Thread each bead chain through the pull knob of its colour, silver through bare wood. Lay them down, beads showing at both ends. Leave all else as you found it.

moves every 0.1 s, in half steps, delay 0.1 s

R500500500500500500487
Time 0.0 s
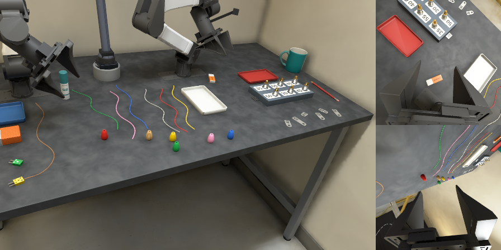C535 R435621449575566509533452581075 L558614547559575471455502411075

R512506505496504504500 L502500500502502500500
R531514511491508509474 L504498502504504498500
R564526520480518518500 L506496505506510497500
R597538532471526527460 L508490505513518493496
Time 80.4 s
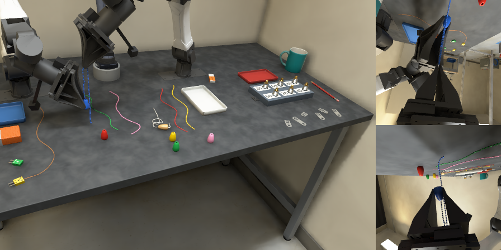C535 R446634443587550506493499600019 L442597447432561459554504416003

R497490494 L501524490
R495494491500500500500 L499544486
R497496490 L500560484
R497498488 L498570484
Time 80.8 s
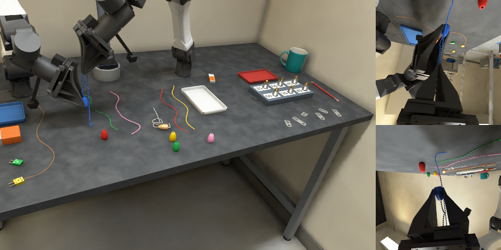C535 R445632442587550505494500600019 L442604445432561459554504416003

R499498486 L496570483
R499498488 L495558487
L497540492
R500500498 L499522494
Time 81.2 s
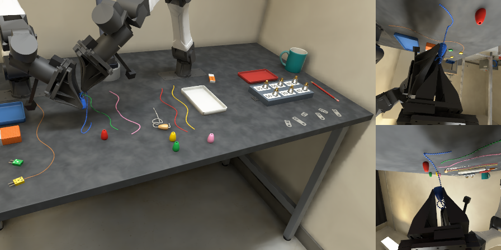C535 R445632439587550505494500600019 L442614443432561459555504416003

R500500500
hold
hold
hold
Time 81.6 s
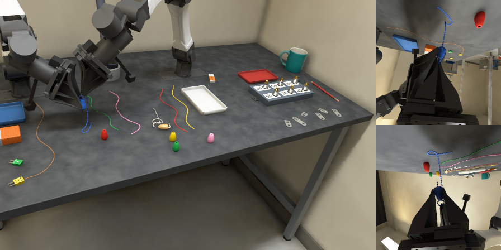C535 R444632439586550505494500600019 L442615443432561459555504416003

hold
hold
hold
hold
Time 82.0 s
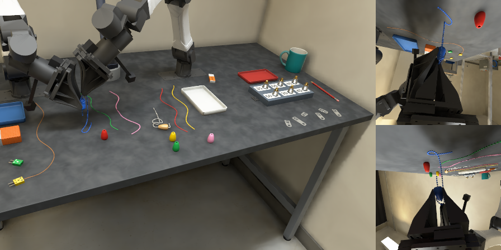C535 R444632439586550505494500600019 L442615443432561459555504416003

hold
hold
hold
hold
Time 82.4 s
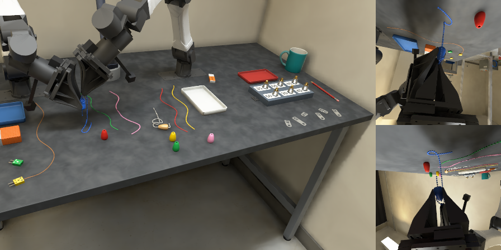C535 R444632439586550505494500600019 L442615443432561459555504416003

hold
L498494500
L498484500
L500472500
L502468500
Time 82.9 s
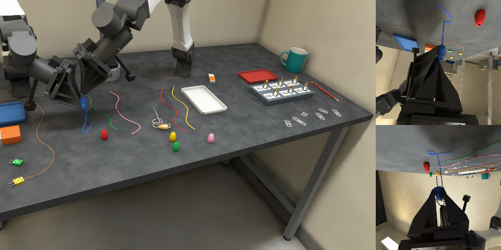C535 R444632439586550505494500600019 L442613442432561458555503416003

L502470502
L500476502
L500488500
L502498500
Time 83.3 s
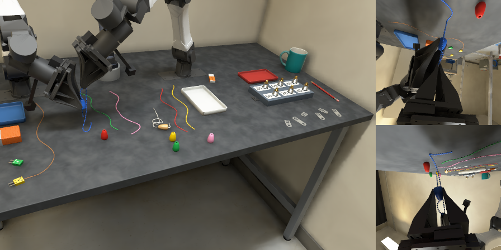C535 R444632439586550505494500600019 L442609442432561458554503416003

L502510502
L502516502
L500518500
L496518500
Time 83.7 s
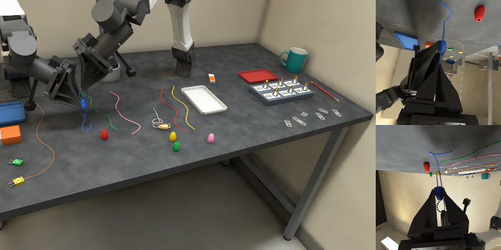C535 R444632439586550505494500600019 L442612443433561459555504416003

L496514500
L498508498
L498504498
hold
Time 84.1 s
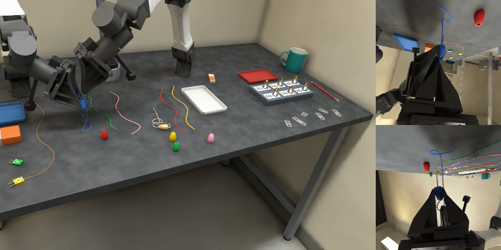C535 R444632439587550505494500600019 L442614443432561459554504416003

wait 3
L502502500
L504504502
L506502505
L506498503
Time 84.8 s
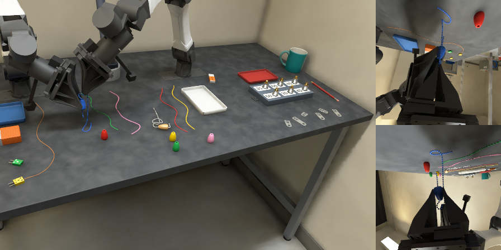C535 R444632439587550505494500600019 L443615443433561459554504416003

L504496502
hold
hold
hold
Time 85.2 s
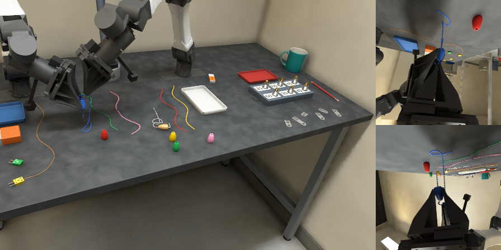C535 R444632439587550505494500600019 L443615444433561459555504416003

L498496498498502502507
hold
L500496500
R500498502 L500496500
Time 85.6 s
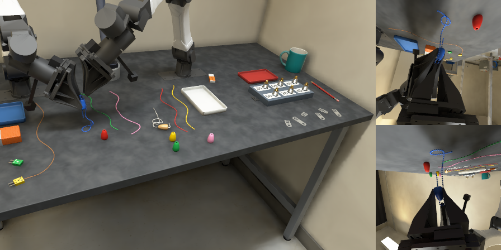C535 R444632439587550505494500600019 L444615443432561459554504416010

L506494505500498500500
L517490510500494500500
R500498502495494506500 L544486520502484500500
R496500504488486517500 L576480529504472498500
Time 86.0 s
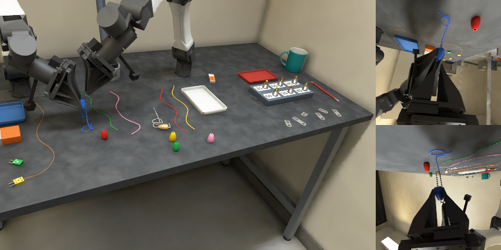C535 R444632439585552506492501600019 L449613446435562456560505420010

R490506501476476538500 L608488527506460499504
R482512500464462559500 L637508517508450497500
R476516496452452578500 L656528507510444497503
R471518493447446587500 L663536502510440497500
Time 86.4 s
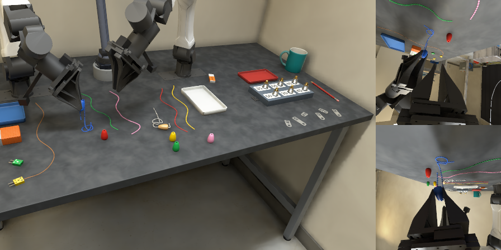C535 R441634440563577509469514594019 L471615449450566443579507439016

R471520489445444591500 L669538498508438497506
R475522488443442593500 L671536495508438497500
R481524484443442591500 L672534491508440497506
R485526485445444589500 L672532489508440497500
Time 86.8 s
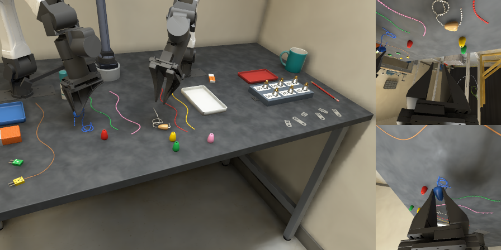C535 R436638437507599489429513569019 L503622448477571433596507474028

R494526479452452580500 L662532490508444497506
R507524471461460567500 L647534492508448497500
R518522464473472550500 L617538493506456499505
R520520462485484529500 L577546495504464498500
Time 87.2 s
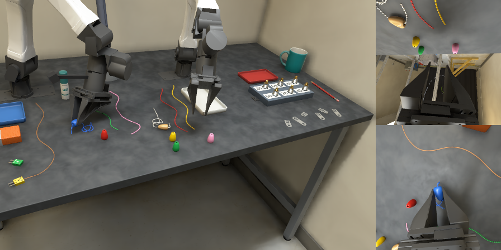C535 R437642432471587461412492547019 L530629446501575433600506507039

R520520464495492514500 L543546496502474500500
R519518468 L520538500502482500500
R515514473 L508522499
R510510479
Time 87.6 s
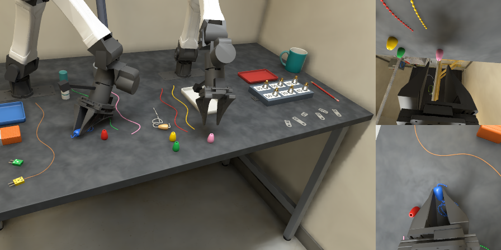C535 R440645426467585459411487544019 L535635446509576435598506520039

R505506486 L502504498
hold
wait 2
R504500496498498502500
R504502496
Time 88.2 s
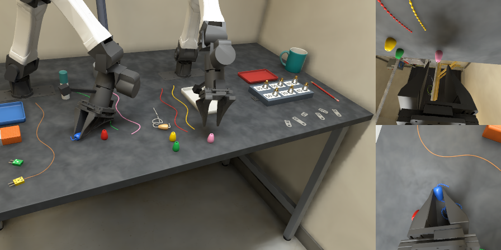C535 R441646425467585459411487544019 L535636446509576435598506520039

R502504496
R502506498500498502522
hold
hold
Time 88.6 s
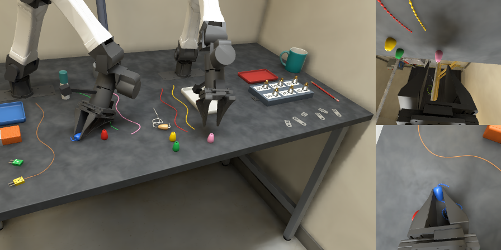C535 R441647425466584458411486544036 L535636446509576435598506520039

hold
R502500498
R502492500
R504478504500502496500
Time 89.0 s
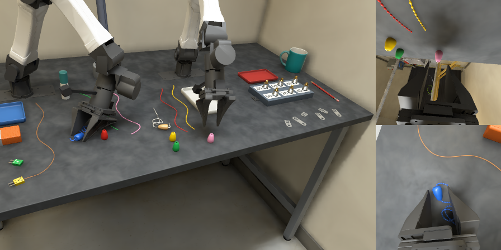C535 R441647425466584458411486544041 L535636446509576435598506520039

R509456511504518482500
R516440520505538466500
R537444538509560447500
R553458551513578433497
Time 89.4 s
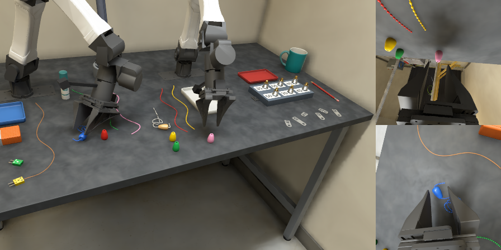C535 R443639427473589464418497557041 L535636446509576435598506520039

R566478561514588423500
R572492563514592421496
R578500564514594419500
R582504564514592419494
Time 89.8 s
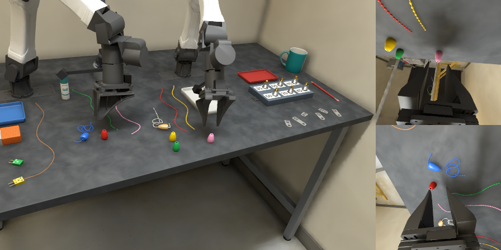C535 R455635438504598479467521592034 L535636446509576435598506520039

R578514562514586423500
R571522553513578429472
R556528544510564441500
R541528532506552454500
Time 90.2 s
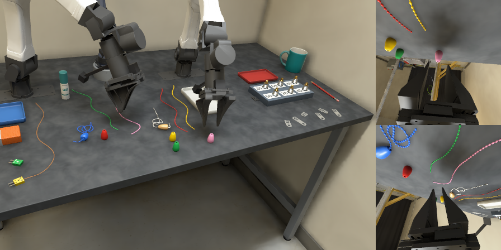C535 R469639449538589476529514595000 L535636446509576435598506520039

R526522521503536470500
R515514512502522482500
hold
R502502500500504496500
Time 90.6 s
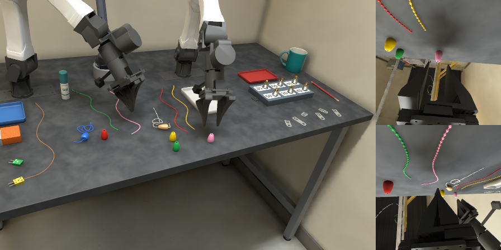C535 R474643453548582469549504587000 L535636446509576435598506520039

hold
hold
hold
hold
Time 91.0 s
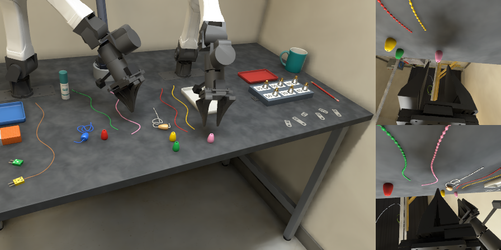C535 R474643453548582469550504587000 L535636446509576435598506520039

hold
hold
hold
hold
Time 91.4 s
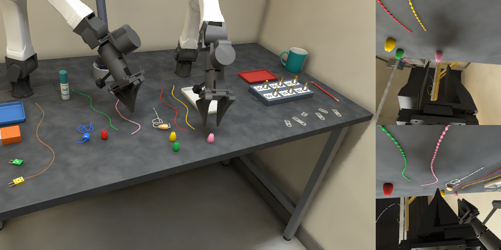C535 R474643453548582469550504587000 L535636446509576435598506520039

hold
hold
hold
hold
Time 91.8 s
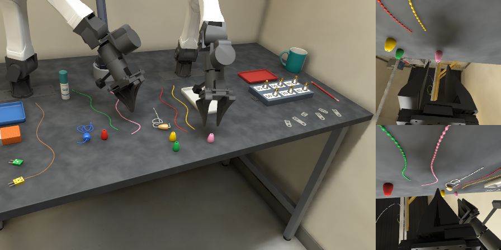C535 R474643453548582469550504587000 L535636446509576435598506520039

hold
hold
L503518490
L504534482496498500497
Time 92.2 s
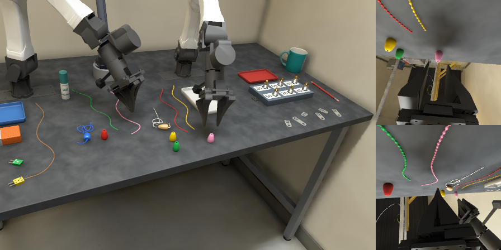C535 R474643453548582469550504587000 L535636446509576435598506520039

L504546476
L506548477494500497500
L506538480
L503526486
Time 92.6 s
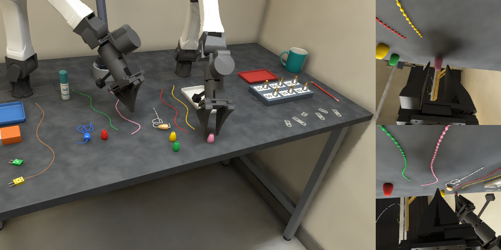C535 R474643453548582469550504587000 L536645441509574433598506520036

hold
L502506496
L502504498498500500481
hold
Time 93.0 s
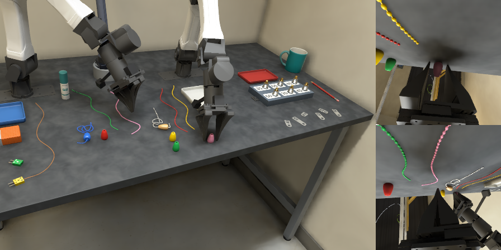C535 R474643453548582469550504587000 L536646441509574433598506520036

L500504498
hold
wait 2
R502498498 L496496500
L496488502506504499500
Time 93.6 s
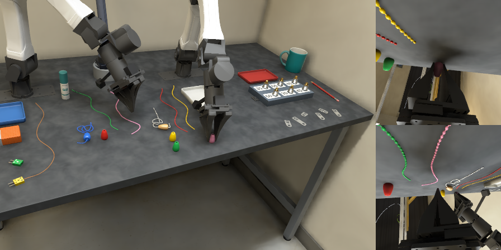C535 R474643453548582469550504587000 L537646440510573432598505520019

L495478506527522489500
L497474514551546475500
L501480530572564465500
L503492549584574460500
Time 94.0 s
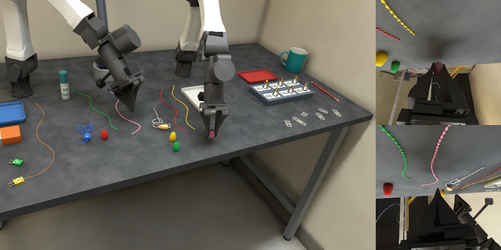C535 R474643453548582469550504587000 L536642442507587452599489496019

L506500561590578459500
R502498498500502498522 L508506567591580457500
L510510567591580457500
L510514563588578458500
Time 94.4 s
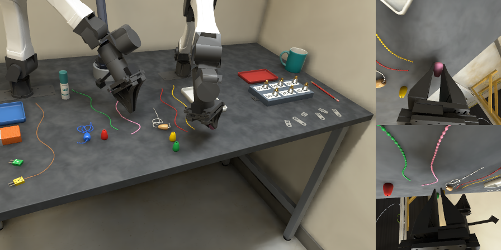C535 R474643453548582468550504586022 L537643454522598500578483440019

L509522553572564467500
L506530541550546477500
L506532525527526487500
L503528514513512493500
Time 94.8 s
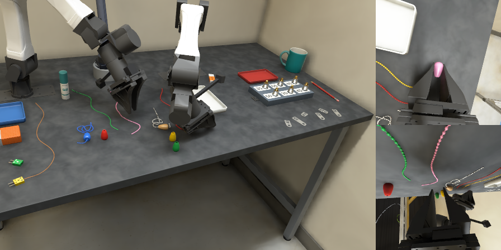C535 R474643453548582468550504586022 L539648462542588524551499414019

L502520504
L502512500502502498539
L500512498
L498510498500500502500
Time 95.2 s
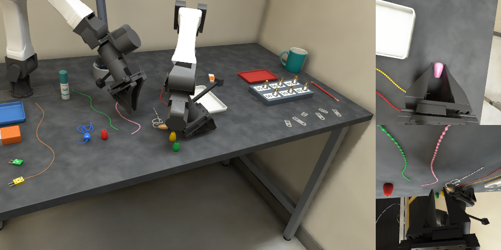C535 R474643453548582468550504586022 L539649462545586523549497413047

hold
hold
L489504511501496514500
L487498509498496520500
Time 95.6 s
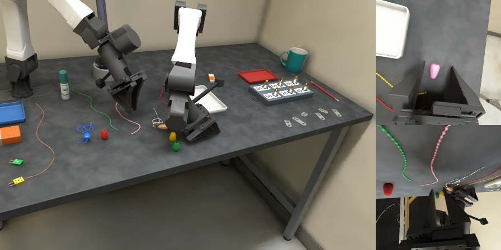C535 R474643453548582468550504586022 L540649461545587521549496413058

L485496509
L489498505499498510500
hold
hold
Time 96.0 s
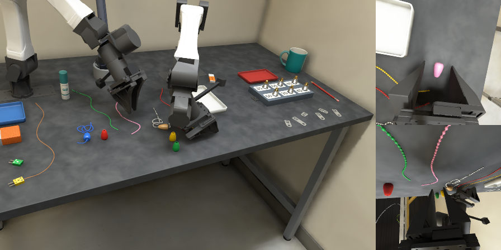C535 R474643453548582468550504586022 L538649462538590521551499414058

hold
hold
hold
hold
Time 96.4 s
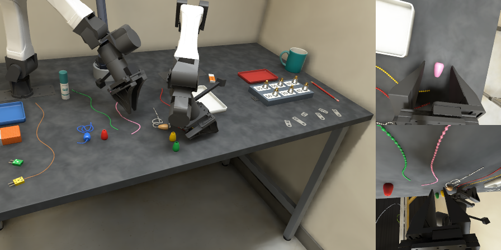C535 R474643453548582468550504586022 L538649462538590521551499414058

hold
hold
hold
R502512498 L498498500500500502492
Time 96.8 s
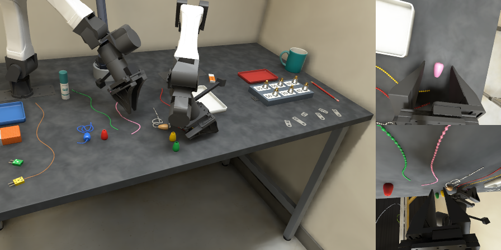C535 R474643453548582468550504586022 L538649462538590521551499414058

R502526496 L500498500500500502483
R502538496 L500496500
R502538496 L500496500500500500493
R502530498
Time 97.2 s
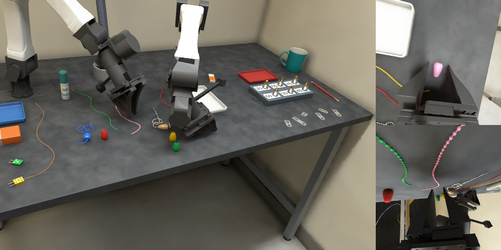C535 R474649452548582468551504586022 L538649462538590521551499414034

R502520498 L500496498
R502512498
R502508500500498500500 L502496500
R502506500
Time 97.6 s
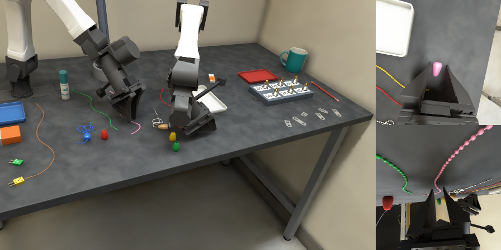C535 R474651452548581468551504586022 L538648462538590521551499414034

R502504500500498500484 L500498502500500500484
hold
hold
L500498500500500500497
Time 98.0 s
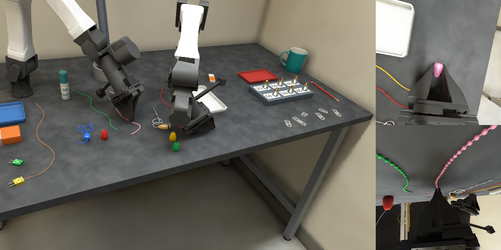C535 R474651452548582468550504586003 L538648462538590521551499414019

R504502500
L502498500
L502498500500500500496
L500498500500500500509
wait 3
